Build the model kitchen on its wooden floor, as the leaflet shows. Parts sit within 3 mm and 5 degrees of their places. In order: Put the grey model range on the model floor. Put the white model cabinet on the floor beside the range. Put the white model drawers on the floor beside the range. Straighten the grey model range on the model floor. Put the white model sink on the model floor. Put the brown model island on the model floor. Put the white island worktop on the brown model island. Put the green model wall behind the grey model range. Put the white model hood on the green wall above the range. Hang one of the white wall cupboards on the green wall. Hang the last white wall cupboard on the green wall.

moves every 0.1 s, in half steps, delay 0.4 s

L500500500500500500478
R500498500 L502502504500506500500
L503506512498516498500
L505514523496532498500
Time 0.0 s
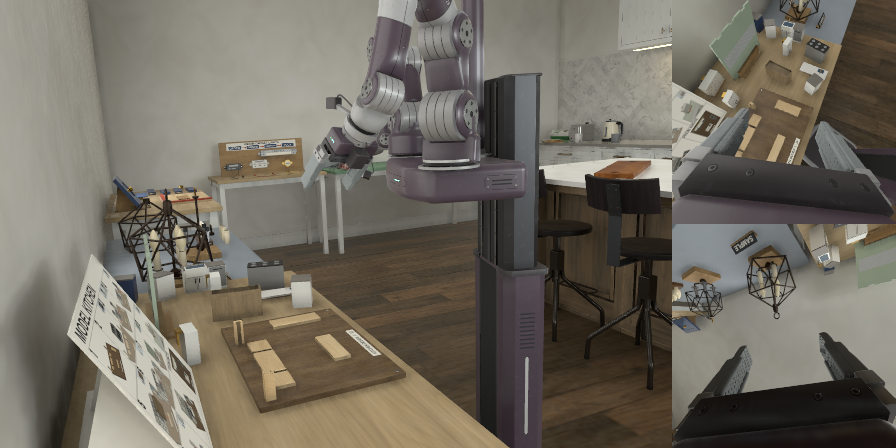C512 R486538686404529505495501400094e544452681 L496537527453573549580513558094e544432521

L508522535496548498500
R500500498 L511528544497562496500
L514532550495572495500
L516534554494578497500
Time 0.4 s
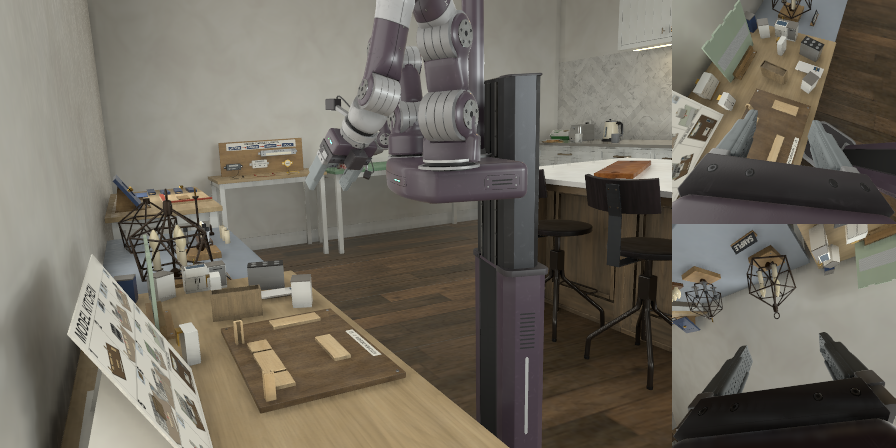C512 R486538687404529505495501400094e543452681 L496538529457574552585513552072e543433520

L516536554494578499500
L514536552492578499500
L512536550490580501500
L508534547490580503500
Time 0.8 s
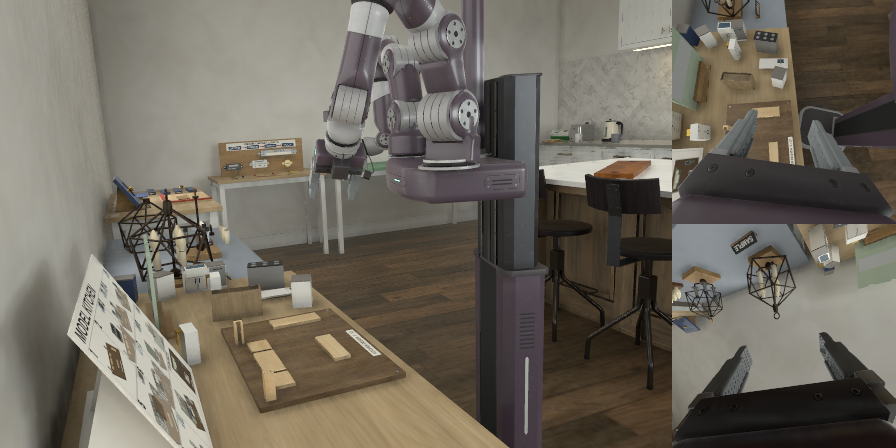C512 R486538686404529505495501400094e544452681 L499544539487577563599511507072e533437518

L504534547491578505500
L500534546491578507500
L499536544491576509500
L495536542493578511500
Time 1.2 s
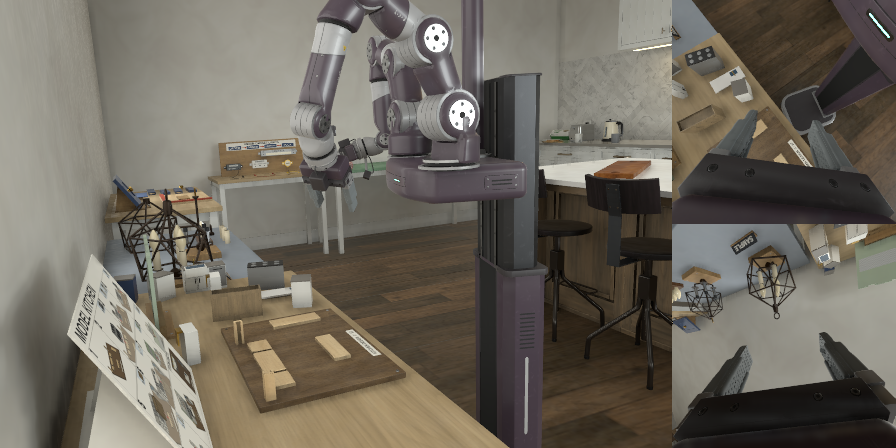C512 R486538686404529505495501400094e544452681 L501552550523581555586510450072e519443525

L491534539495578511500
L489534541497578510500
L487534541499578510500
L483534540499578510500
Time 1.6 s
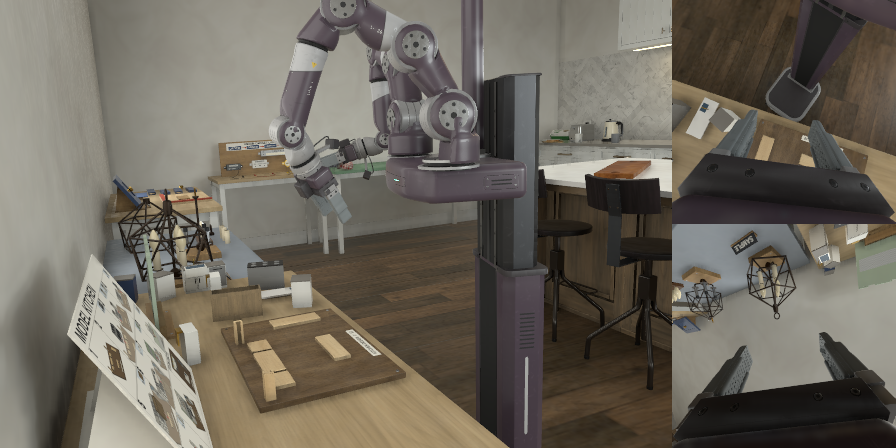C512 R486538686405529505495501400094e543452681 L501559558542585533551508414072e509448539

L477534542501578510500
L474534545501578510500
L472532547503580508500
L468532548503580508500
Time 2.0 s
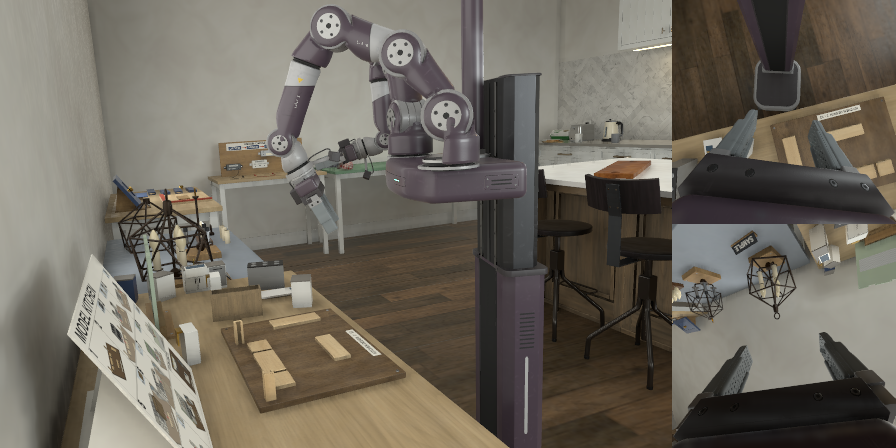C512 R486538687405529505495501400094e543452681 L498567568546589500487507401072e504455555

L464532550505580507500
L461530554503578506500
L461530556503578504500
L459530559502580504500
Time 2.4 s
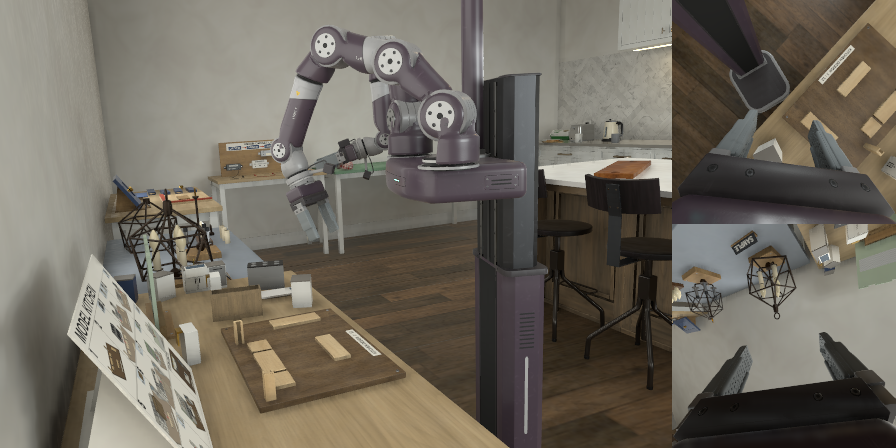C512 R486538687405529505495501400094e543452681 L493574576537591480440506420072e504463570

L456530561500582504500
L456530563498580504500
L456528567495580505500
L453528571491580507500
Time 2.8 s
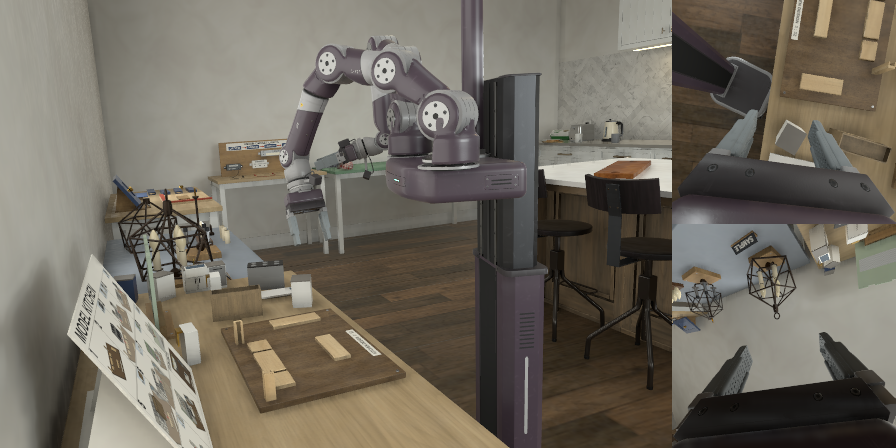C512 R486538687405529505495501400094e543452681 L484581589515592465404505473072e507471583

L451528575489580509500
L446526576488578513500
L446524580488578519500
L445524584487578521500
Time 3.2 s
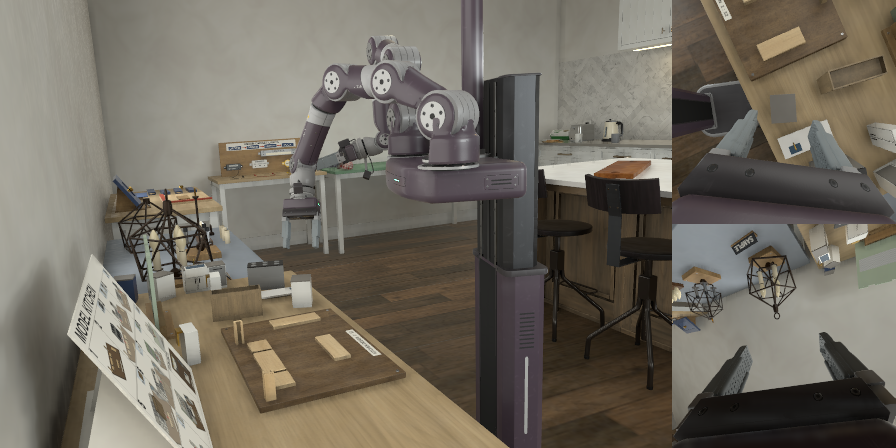C512 R486538687405529505495501400094e543452681 L474588604490591460405504532072e510481593

L447524586491576523500
L452520579493566521500
L460518568498556518500
L469512553500544514500
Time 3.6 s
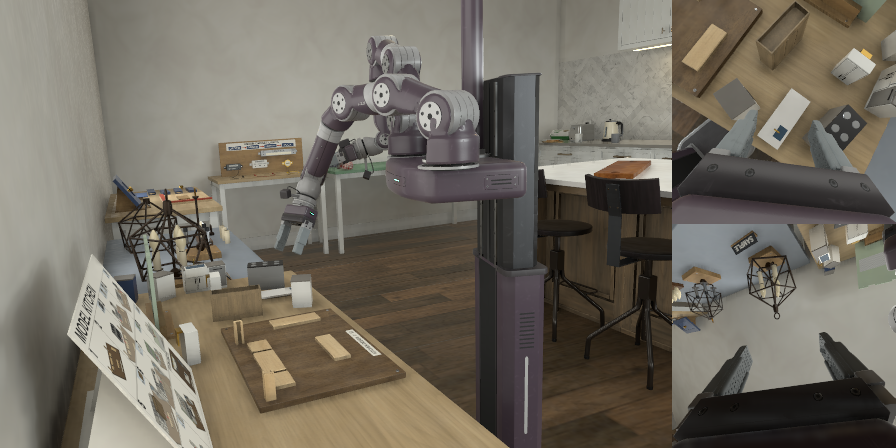C512 R486538687405529505495501400094e543452681 L463594621460585466437502578072e514493601

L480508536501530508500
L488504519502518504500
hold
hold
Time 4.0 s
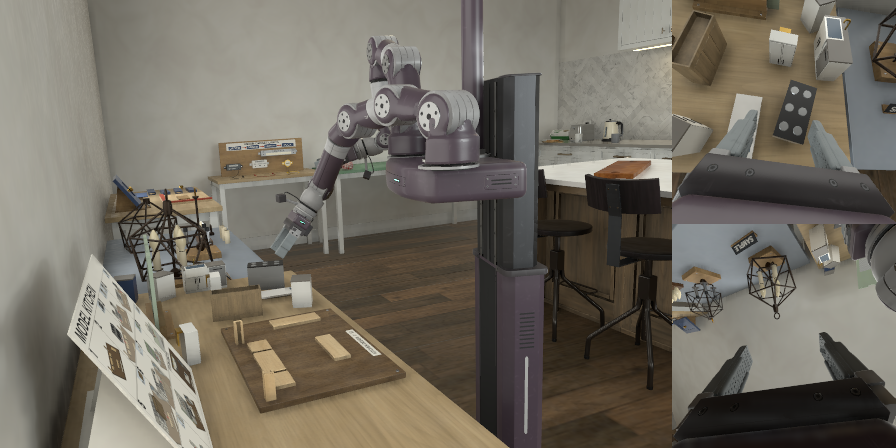C512 R486538687404529505495501400094e543452681 L454599637438577485478501598072e518504605

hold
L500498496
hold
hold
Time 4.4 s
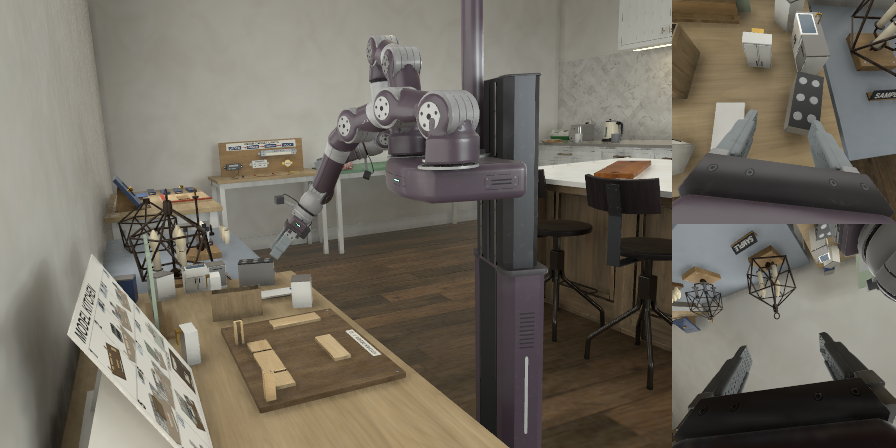C512 R486538687404529505495501400094e543452681 L452600641435576493490501599072e518507605

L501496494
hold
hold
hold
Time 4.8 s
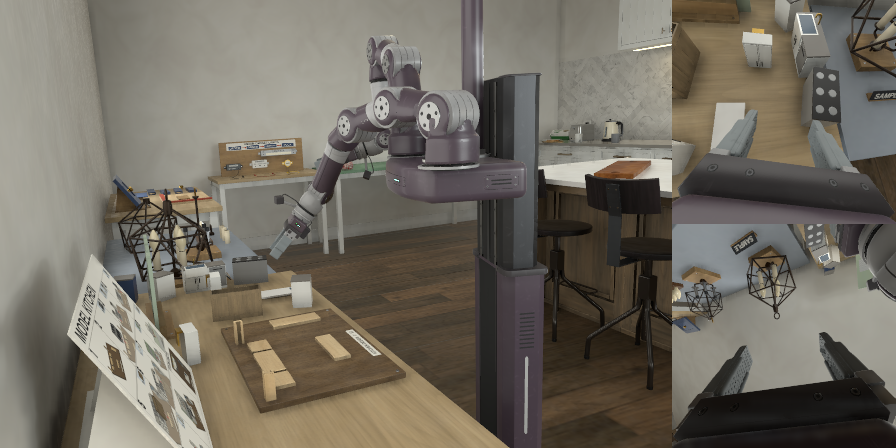C512 R486538687404529505495501400094e544452681 L451600641435576493489500599072e517507605

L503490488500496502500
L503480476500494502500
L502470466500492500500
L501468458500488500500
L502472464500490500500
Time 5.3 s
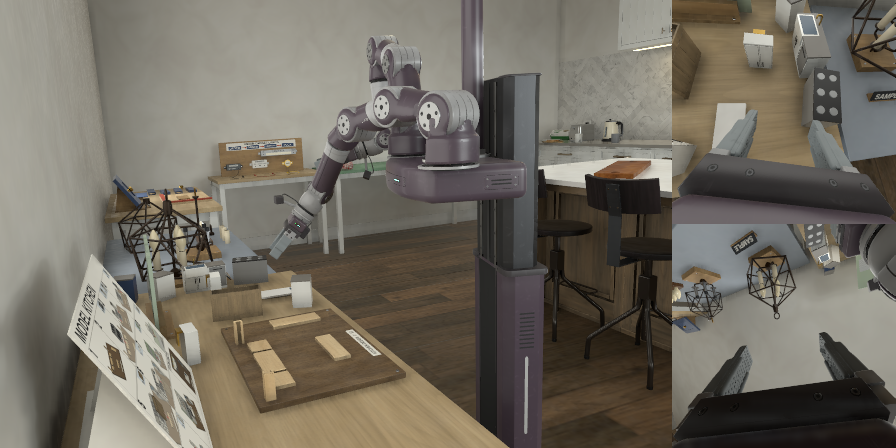C512 R486538687404529505495501400094e543452681 L451599641435576493489500599072e517506605

L501480474500492500500
L502488486
hold
hold
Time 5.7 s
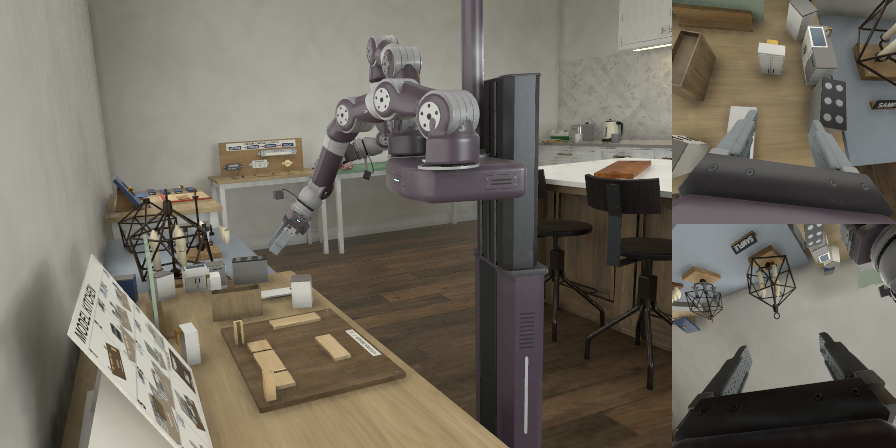C512 R486538687404529505495501400094e543452681 L452595636435575490485500599072e517499603

hold
hold
B501499499
B507494493
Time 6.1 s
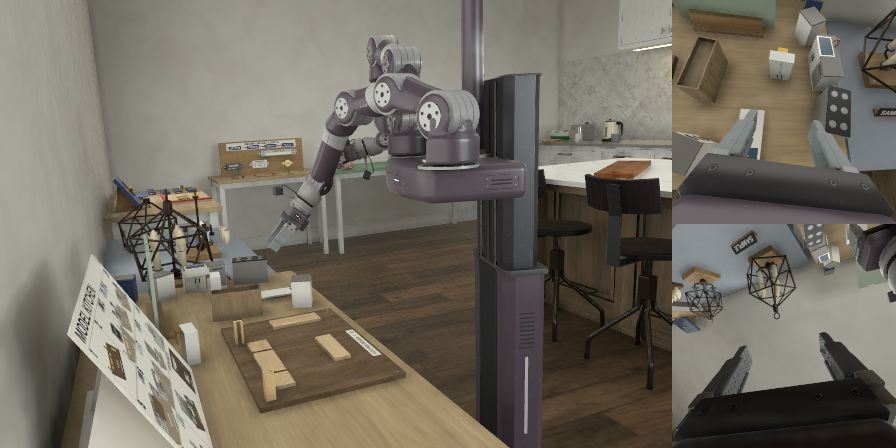C512 R486538687404529505495501400094e543452681 L452592632436575487480500598072e516496602

B518484482
B530474470
B538467463
B539466462
B533470466
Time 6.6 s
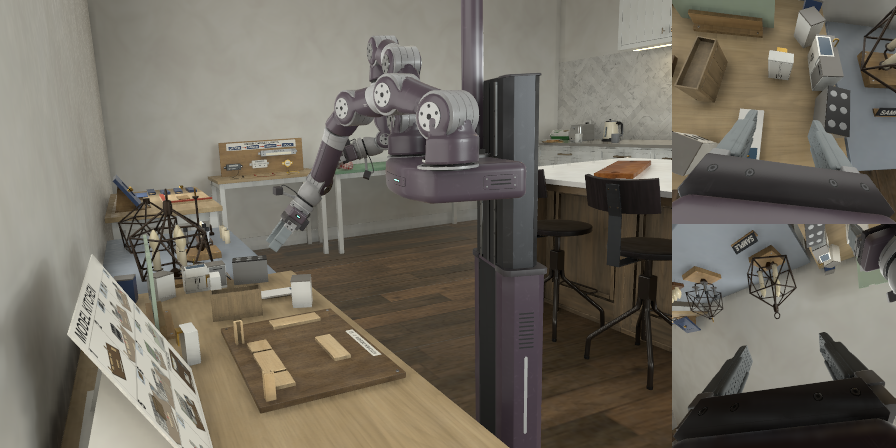C512 R487538687404529506494501400094e543452682 L451592633435575487481500598072e515496604

B523479476
B510491489
hold
R507492489
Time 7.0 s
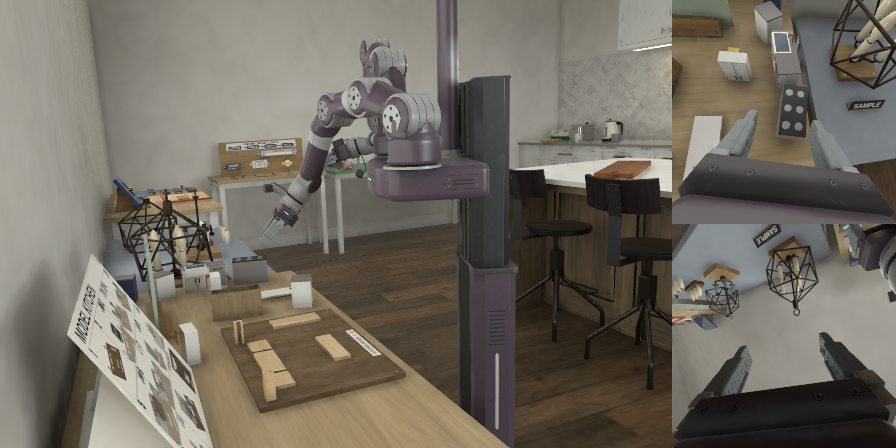C512 R481539708406529515485501401094e537452696 L441592657435575493490500600072e502496621

hold
hold
hold
hold
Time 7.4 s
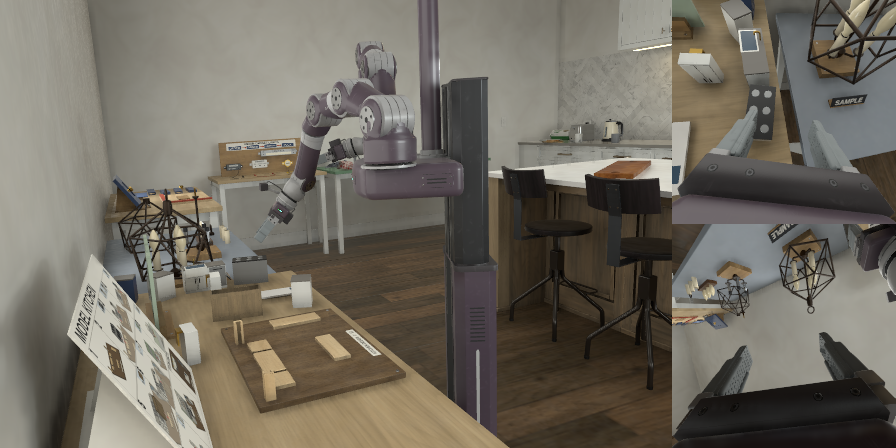C512 R480539717406529519480501402094e537452702 L438592668434575496495501600072e498495629

hold
hold
hold
hold
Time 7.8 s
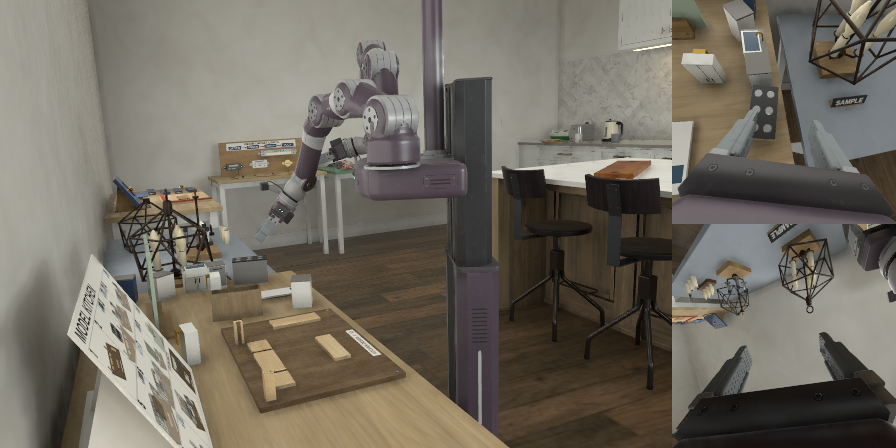C512 R480539717406529519480501402094e536452702 L438592667434575496495500600072e498496629

L499508490500498500500
L499516478500494500500
L496526463500490500500
L497530459500490500500
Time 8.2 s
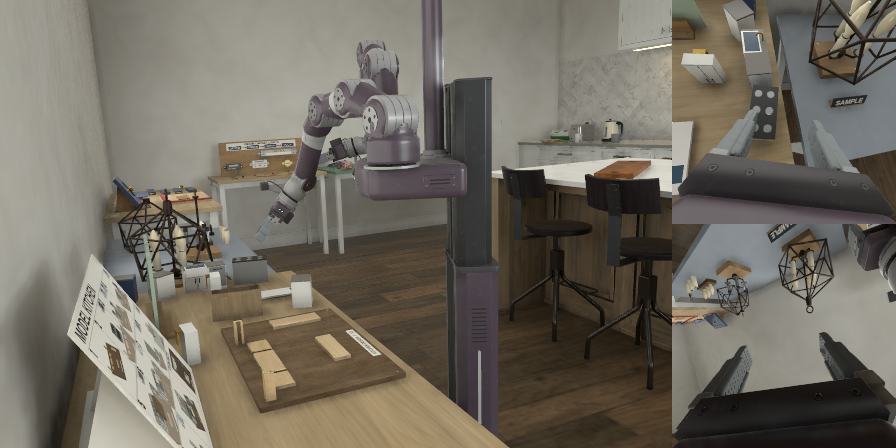C512 R480538716406529519480501402094e536452702 L438592667434575496495500600072e498496629

L498526466500492500500
L499516476500494500500
L500508486498496500500
hold
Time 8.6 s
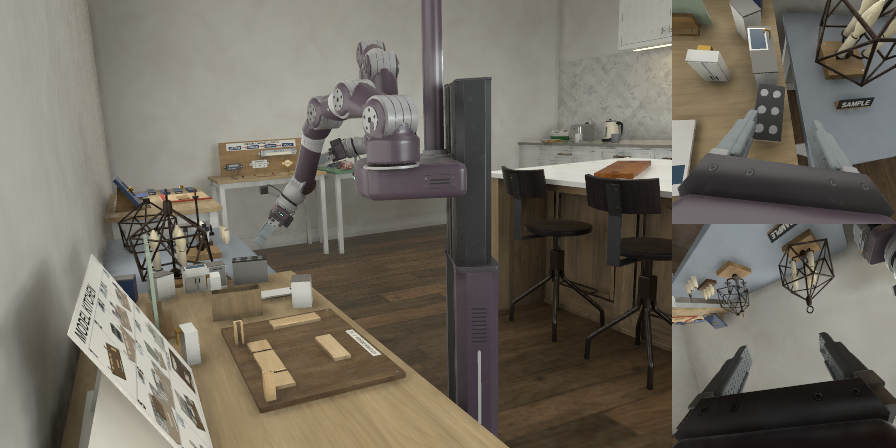C512 R480538716406529519480501402094e536452702 L437595663435575494491500600072e497498628

hold
hold
hold
hold
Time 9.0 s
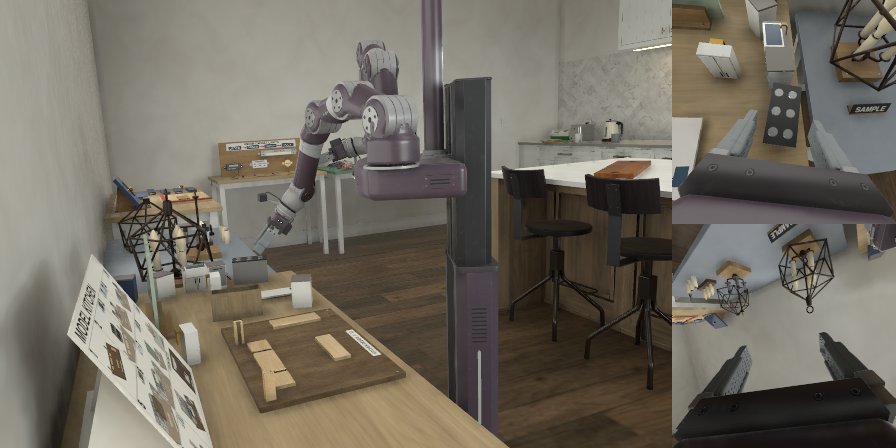C512 R480538716406529519480501402094e536452702 L437600658435575490486501599072e495501627

L502498500
hold
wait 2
L492508497502500500500
L482520496
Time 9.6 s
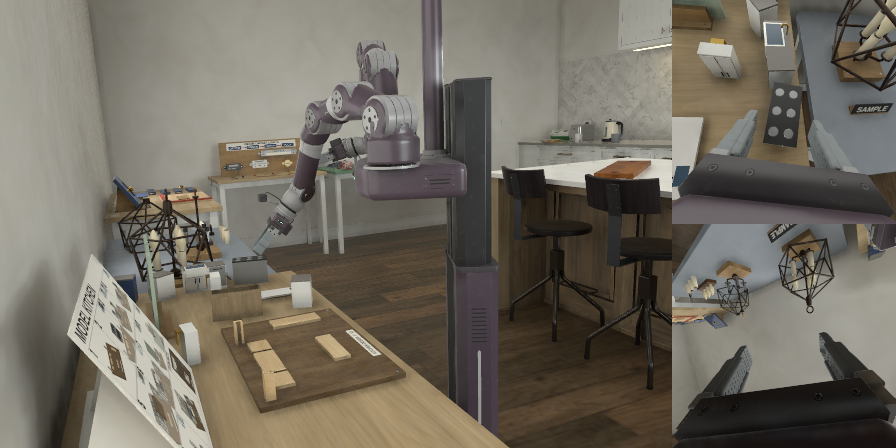C512 R480538716406529519480501402094e536452702 L437600658435575490486501599072e495501627

L475536493
L471546492
L473544493
L478536495
L486526496
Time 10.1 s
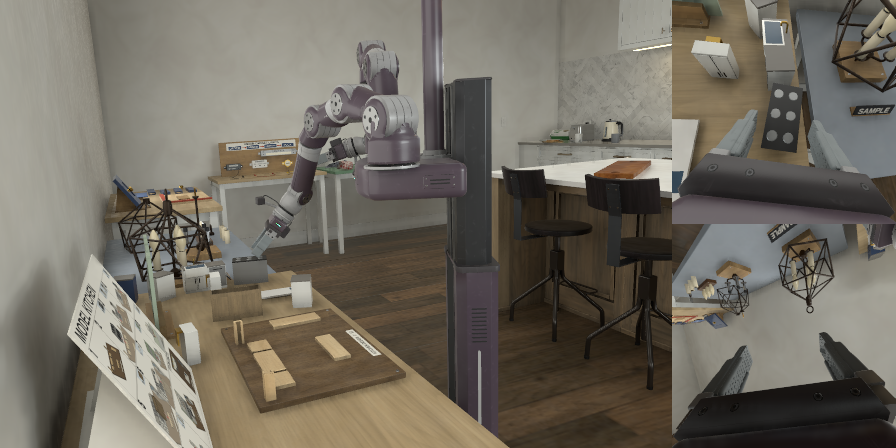C512 R480538716406529519480501402094e536452702 L434603658435576490486501599072e494503627

L490518497
hold
hold
hold
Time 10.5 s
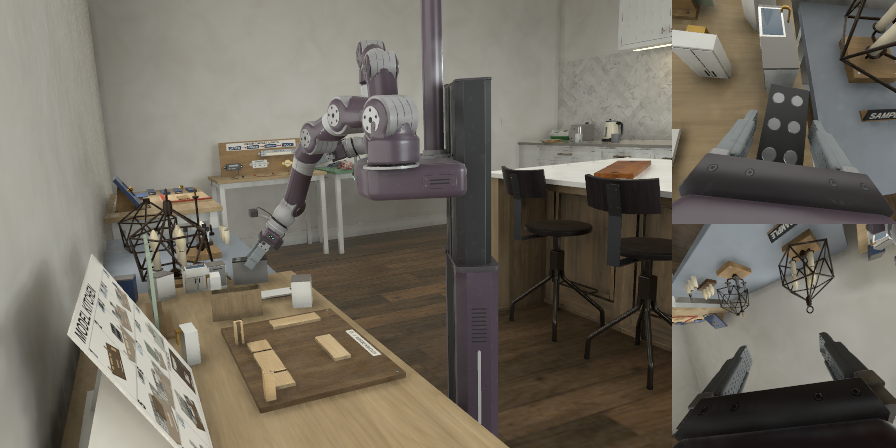C512 R480538716406529519480501402094e536452702 L429612657435576490486501599072e491514625

L502498498502500500474
hold
hold
hold
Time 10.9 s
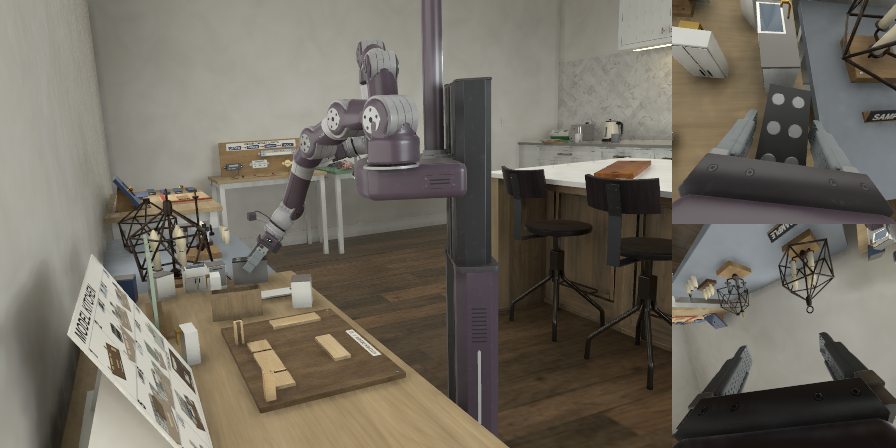C512 R480538716406529519480501402094e536452702 L428613657435576490486501599072e491517625

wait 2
L503484492500496500500
L510470485500488498500
L522464468503470494500
L537466446503452490500
L551468430506436487500
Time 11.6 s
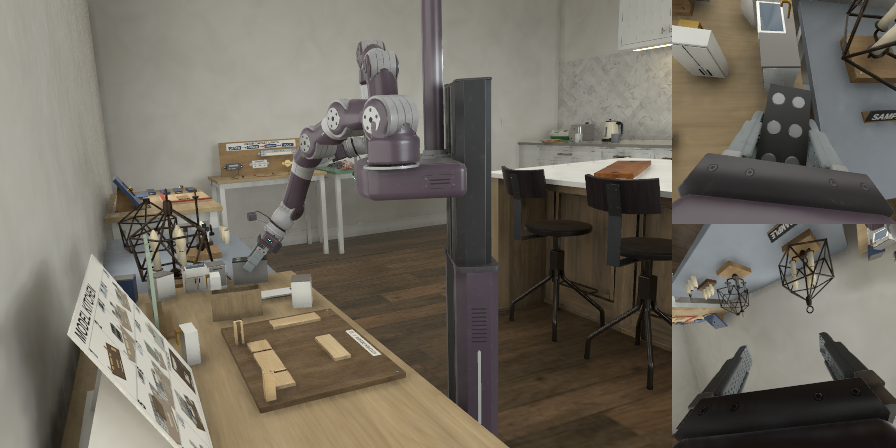C512 R480538716406529519480501402094e536452702 L428613657435576491486500599056e491517625

L560466421508426485500
L564462419510420485500
L564458421512420485500
L566456423512420487500
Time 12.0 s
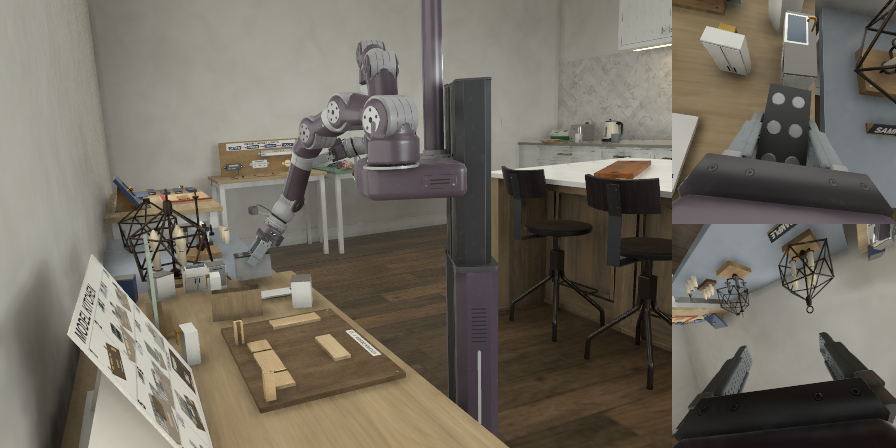C512 R480538716406529519480501402094e536452702 L432607651441578480467499594056e491509625

L569454426511418491500
L571456428507418495500
L573458430504418497500
L575466431498418498500
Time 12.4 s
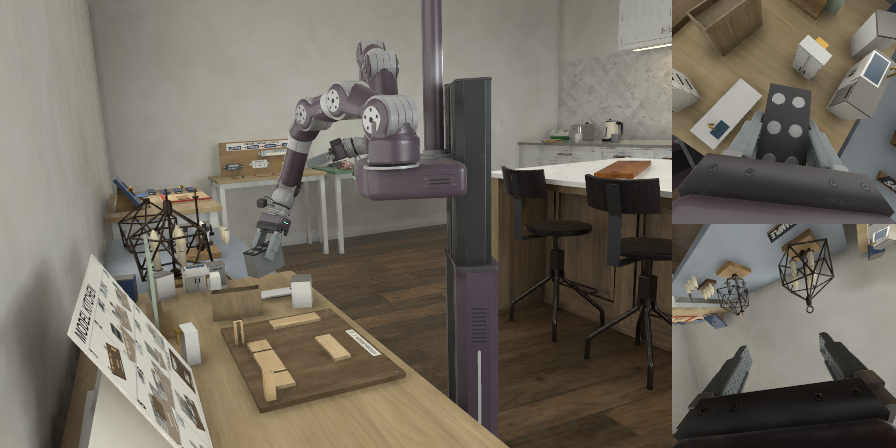C512 R480538716406529519481501402094e536452702 L444600635466585460423498564056e489496623

L577472433494418497500
L578482435490418497500
L580488439489418495500
L582494441489418491500
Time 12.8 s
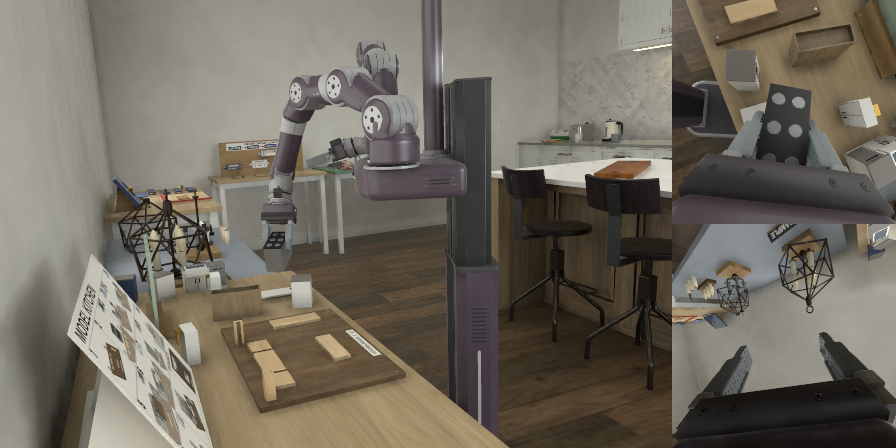C512 R480538716406529519481501402094e536452702 L458591621494589455401499511056e487483617

L581498443491418491500
L581502447493418491500
L580508451495418491500
L574514455497418492500
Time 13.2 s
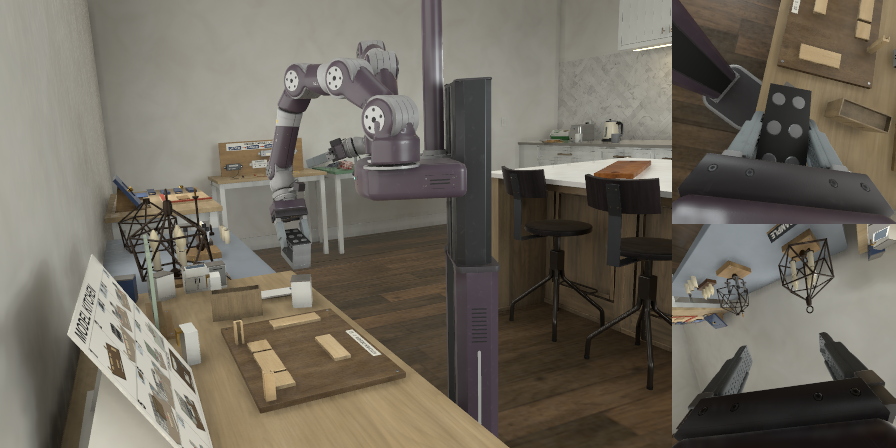C512 R480538716406529519481501402094e536452702 L472588609518587454408499461056e484477611

L568522456497418492500
L556530456499422490500
L544534457501426490500
L531534461501436492500
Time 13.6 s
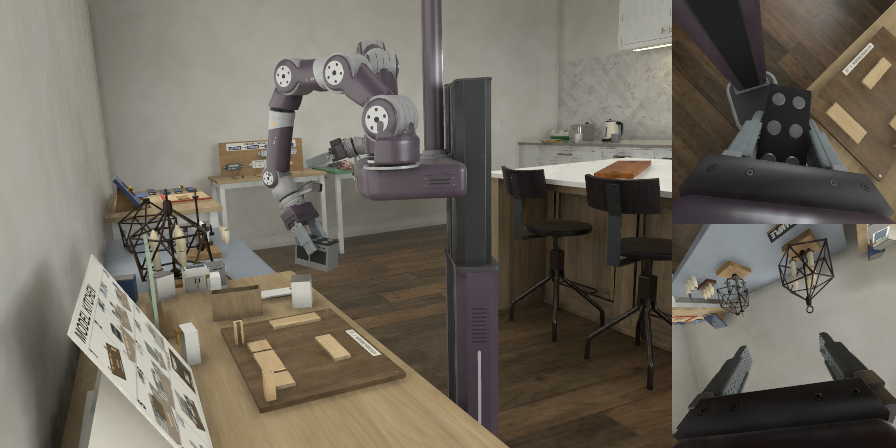C512 R480538716406529519481501402094e536452702 L491588597550582471451499413056e478475601

L520530468501450494500
L511520479500464496500
L506512487500476498500
L503506492500488500500
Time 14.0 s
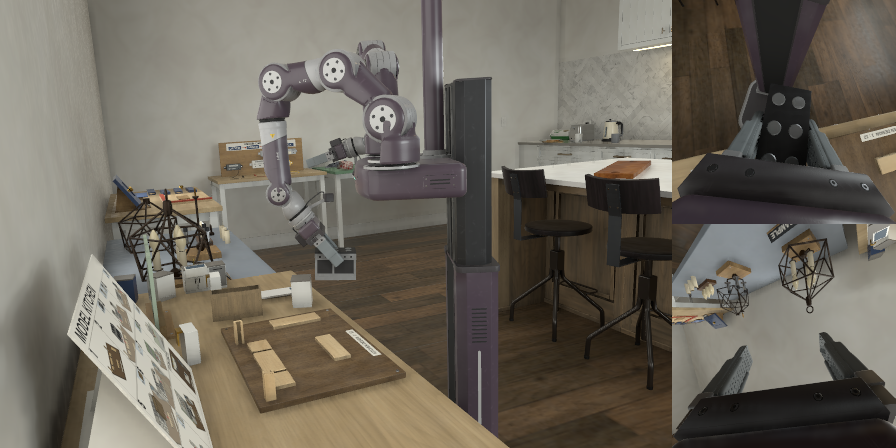C512 R480538716406529519481501402094e536452702 L502594589563578504506500400056e470480585

hold
hold
hold
B502502503
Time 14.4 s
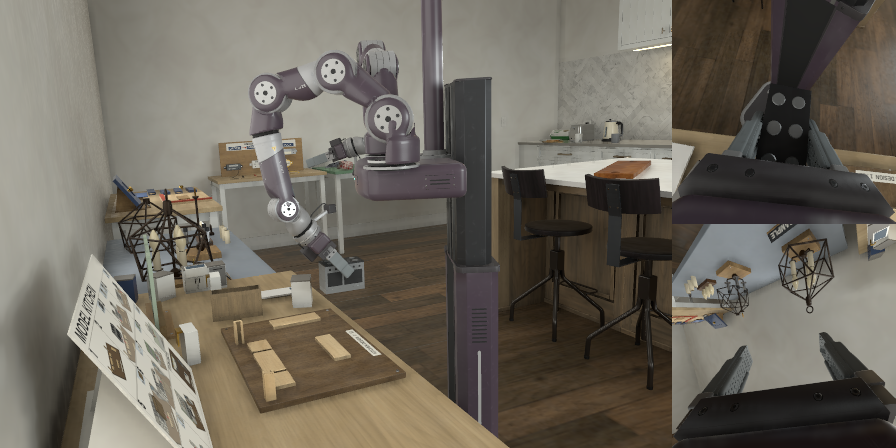C512 R480538716406529519481501402094e536452702 L505599584562576522535499406056e466487571

B507509511
B514520522
B520531533
B526540544
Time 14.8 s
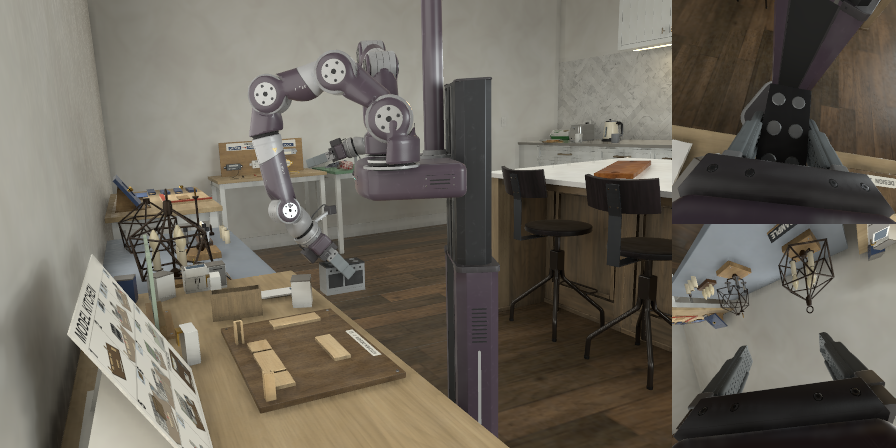C512 R480538716406529519480501402094e536452702 L505600584561576523536499407056e466487571

B531548552
B534553557
B535555560
B535556562
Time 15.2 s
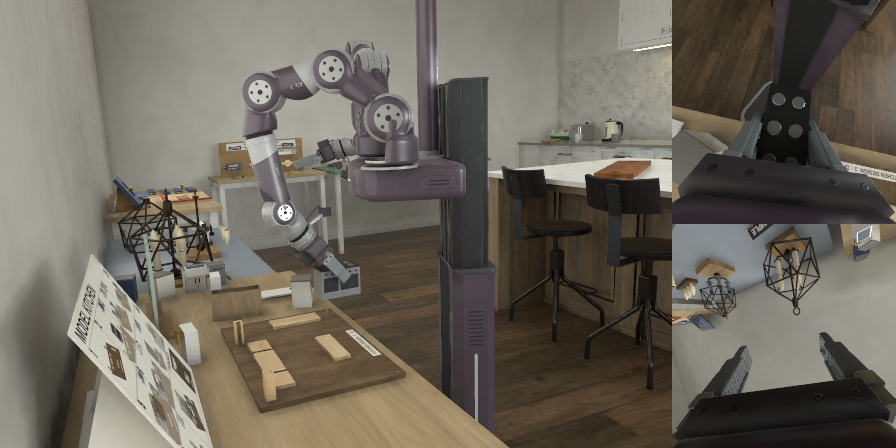C512 R466538702405529512488501401094e525452694 L501600572559576527543499410056e462487558

B533554559
B531550554
B528543547
B523534539
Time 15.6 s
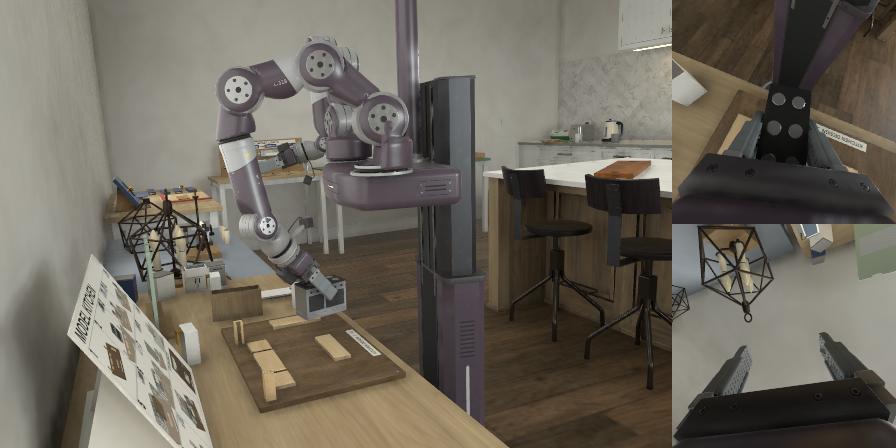C512 R439538669404529498502501400094e496452668 L492600546555576536556499417056e457487524

B516524528
L501496506498500500500 B509514516
hold
hold
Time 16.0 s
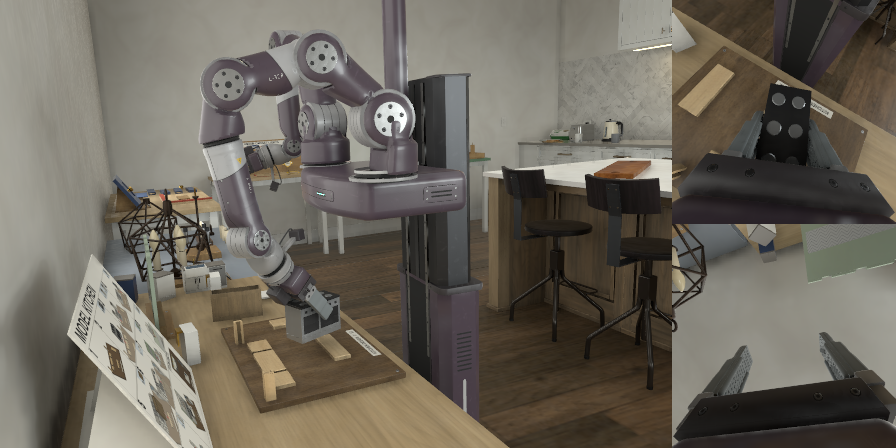C512 R414538626406529482520501402094e473452638 L488600513548575545569500428056e457487490

hold
L500500500
hold
hold
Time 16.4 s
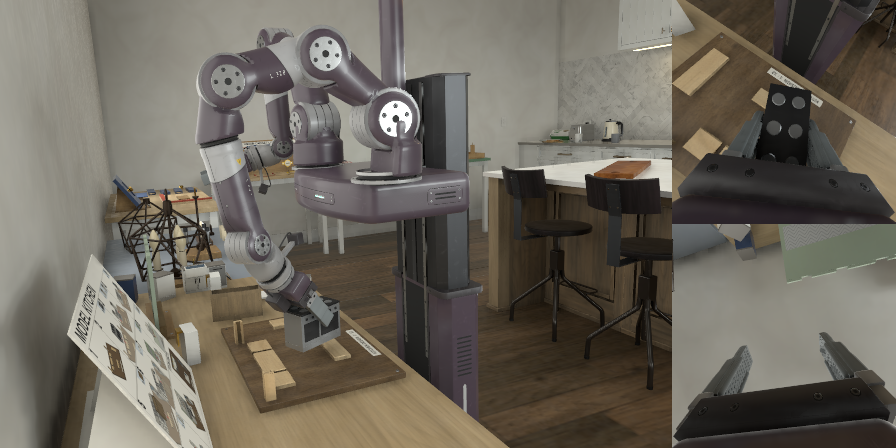C512 R410538616407529478524501403094e467452627 L488600506546576547572499431056e458487478

hold
hold
hold
L494500499500490500500
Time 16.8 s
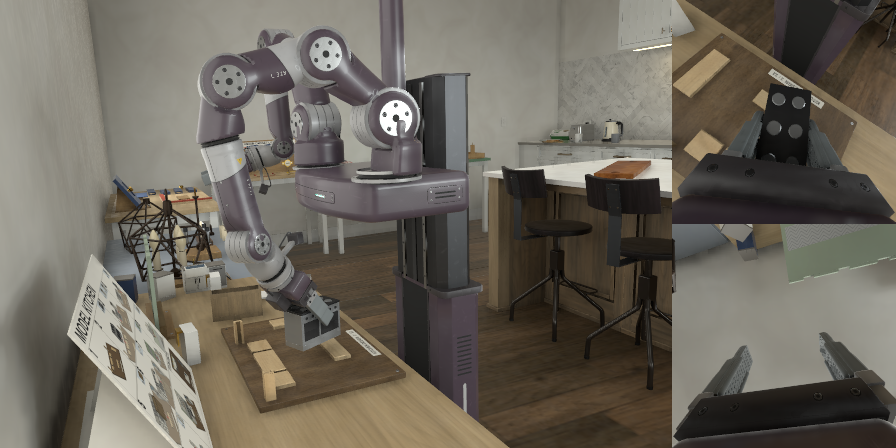C512 R410538616407529478524501403094e466452627 L488600507546576546572499431056e458487478

L482500498500476500500
L470502496502460500500
L458504495502446500500
L449506492502432502500
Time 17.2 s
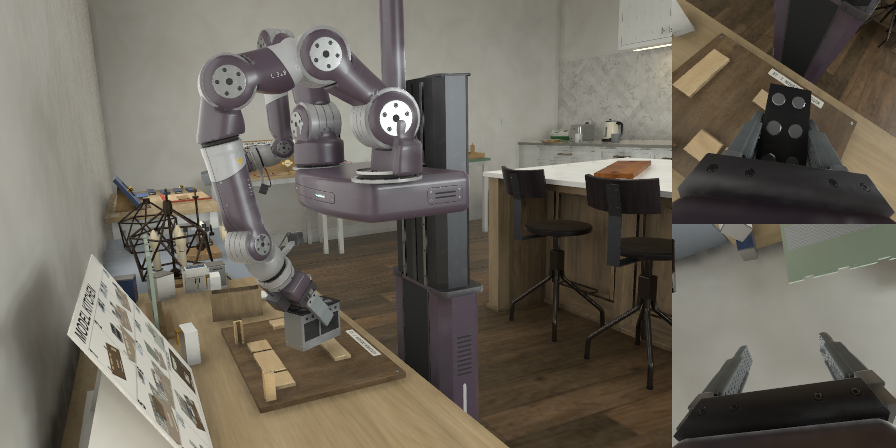C512 R410538617407529478524501403094e466452627 L488600507546576547572499431056e458487478

L441506489500422502500
L439504489500418502500
L439502487500422502500
L449502486502432502500
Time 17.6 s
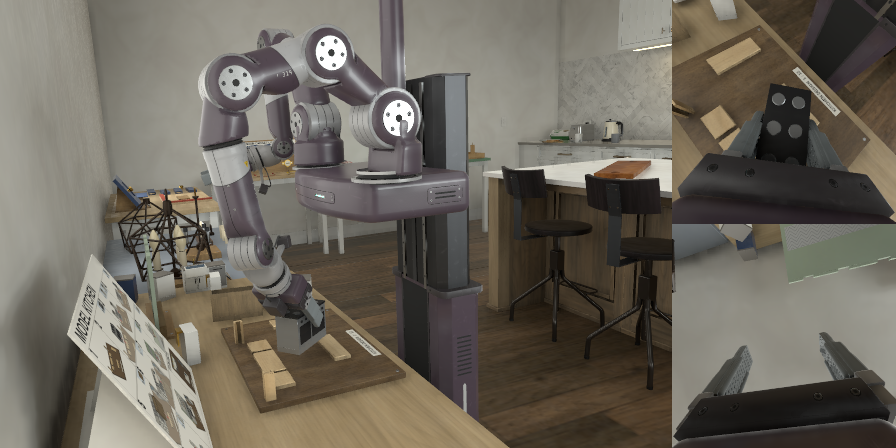C512 R410538616407529478524501403094e466452627 L482601507532575557588499452056e460488472

L459502487500446502500
L475510493500464502500
L486516496500480500500
L498512498
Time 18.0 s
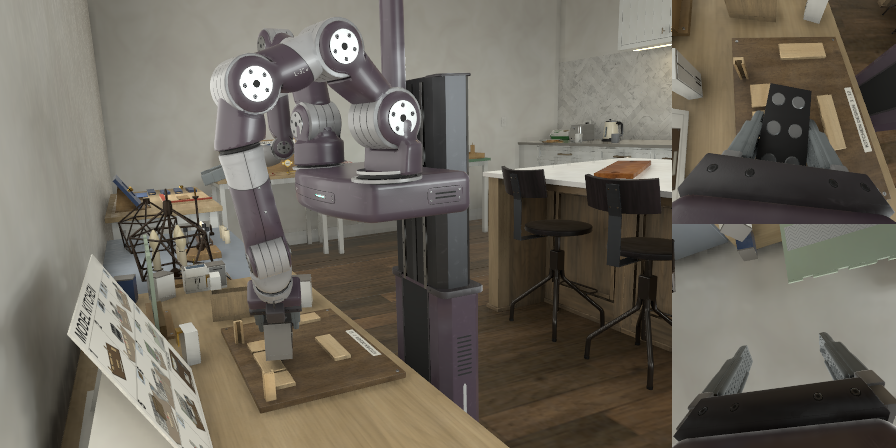C512 R410538616407529478524501403094e466452627 L467602504492576565599500513056e468489464

L500504498
hold
L502498500
hold
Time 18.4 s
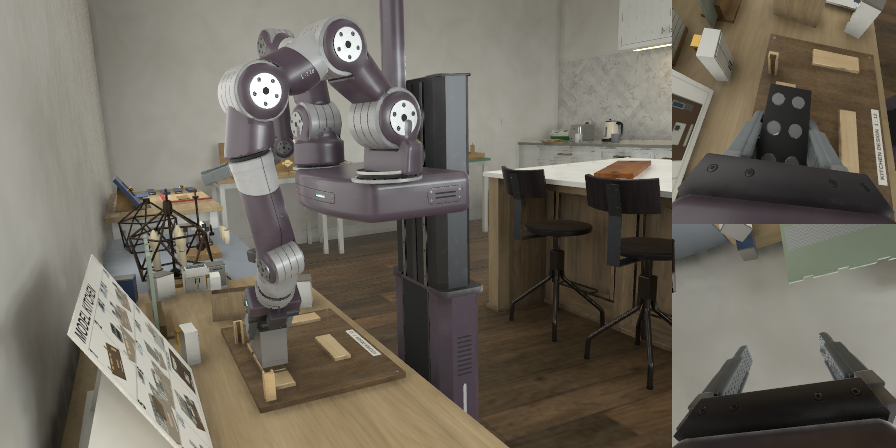C512 R410538616407529478524501403094e466452627 L463605503477575562594500535056e470492463

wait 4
L502500502
L499504506502500500500
L499506506
L502508504
L502510500
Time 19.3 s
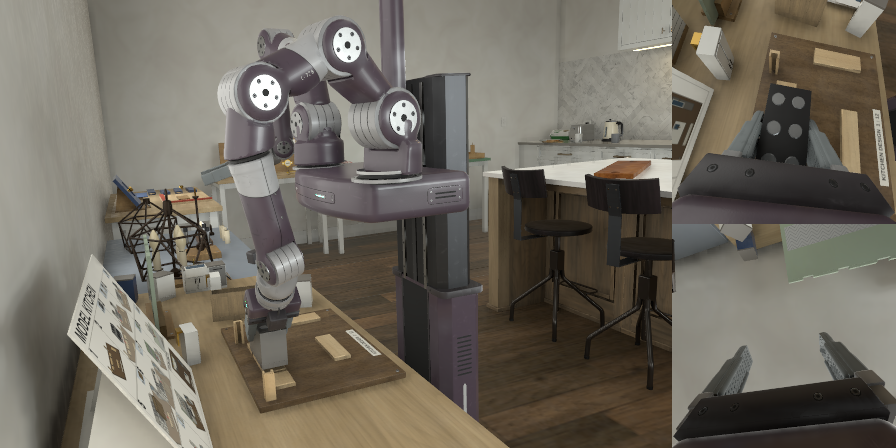C512 R410538616407529478524501403094e466452627 L462605503477576561594500535056e470493463

L502510498
L502510498
L502510500500498500500
L502508500
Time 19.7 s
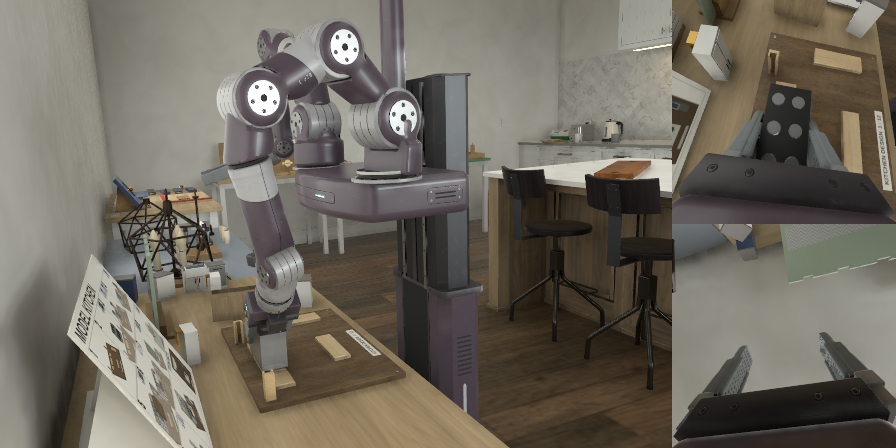C512 R410538616407529478524501403094e466452627 L462607504477575562594499535056e470495464

hold
hold
hold
R501504506500502498500
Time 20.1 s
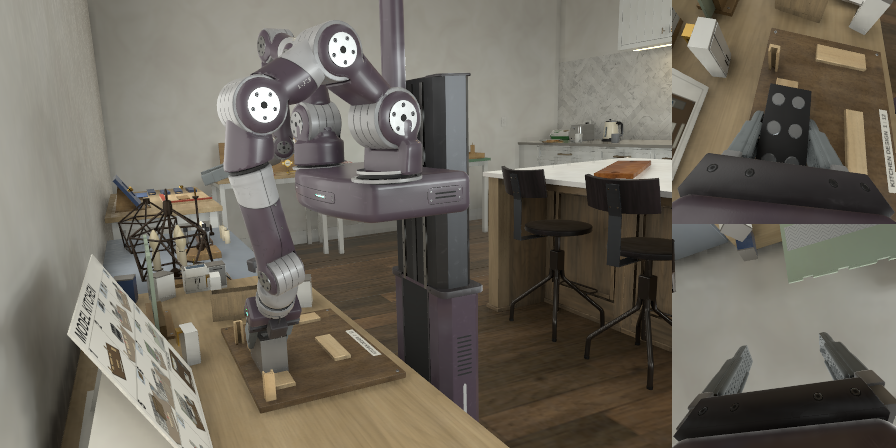C512 R410538616407529478524501403094e466452627 L462609504477575562593499536056e470497464

R497518524501508490500
R494538550502518482500
R493556576503530472500
R498570598500540464500
R506580618497552455500
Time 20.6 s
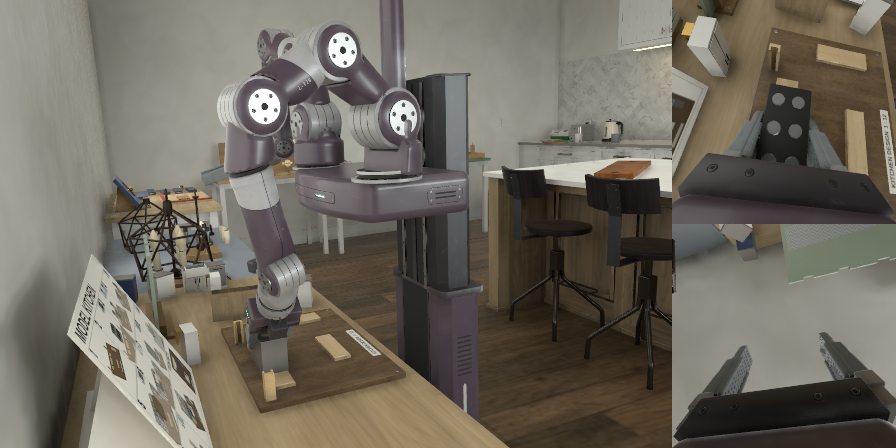C512 R410539617407530478523501403094e466452627 L462610504477575562593499536056e470498464

R520586633492564451500
R536586633484576448500
R550582621476586449500
R559576594467594454500
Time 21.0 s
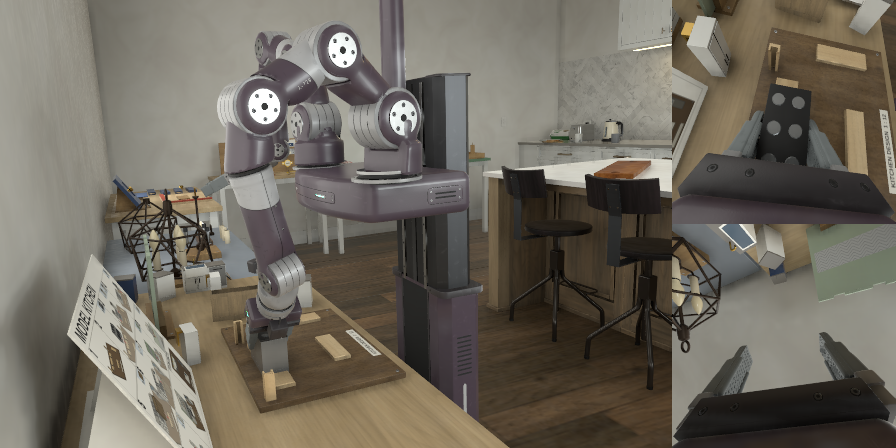C512 R408550631412546496505499400094e464454629 L462610504477575562593499536056e470498464

R559568558456598460500
R548556516448600467500
R525546473441600475500
R492534435433596484500
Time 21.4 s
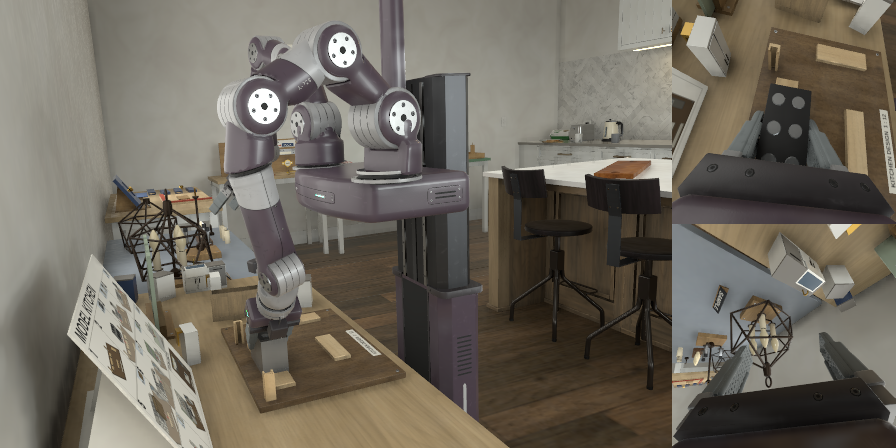C512 R414568658440575527454495411094e459456631 L462610504477575562593499536056e470498464

R459518410428588493500
R430500395425580503500
R408480394426570509500
R395464401430558514500
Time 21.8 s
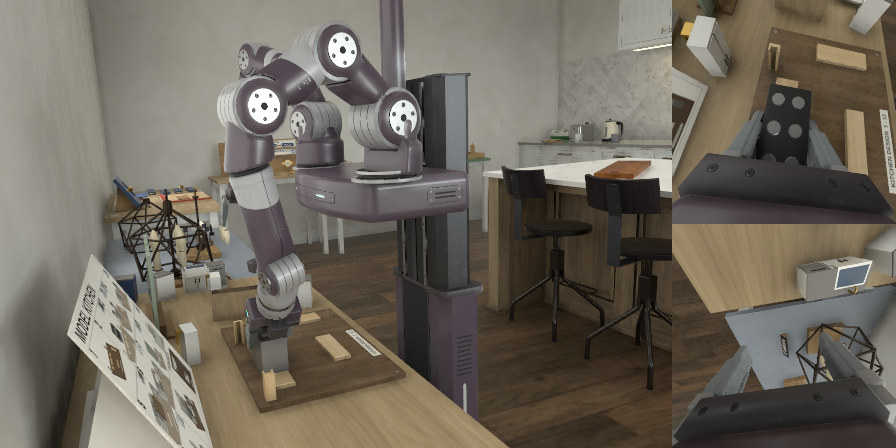C512 R423581663480595523407488466094e451460631 L462610504477575562593499536056e470498464

R394452415436546516500
R406448432445536518500
R424450448456528517500
R444460465468518514500
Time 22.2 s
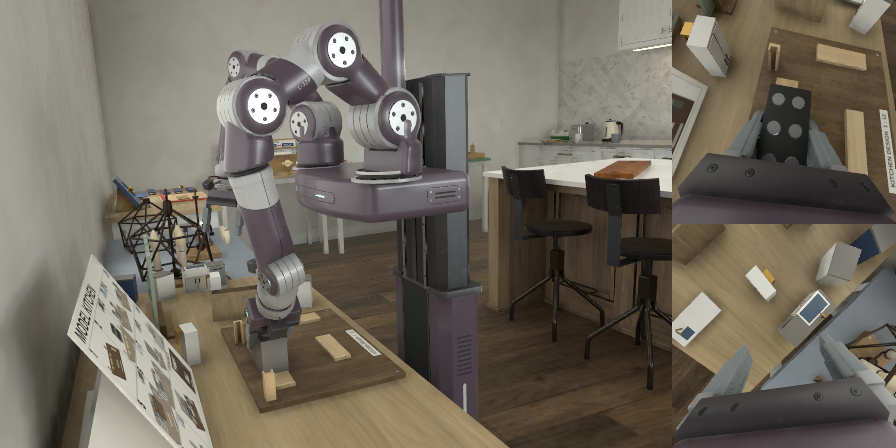C512 R410582643483597482405489530094e445465631 L462610504477575562593499536056e470498464

R468474482481510508500
R489488493491504505500
hold
hold
